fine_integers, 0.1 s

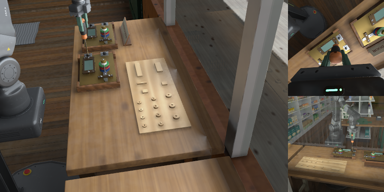R 387 296 200, 0 0 -100, 51 86 0, 31. Base. Camera 480 -1080 815, 10 79 -61, 99 -16 -4
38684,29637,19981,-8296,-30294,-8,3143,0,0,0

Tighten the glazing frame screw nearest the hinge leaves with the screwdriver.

38586,29496,19654,-15619,-27256,-3,4,1,1,0
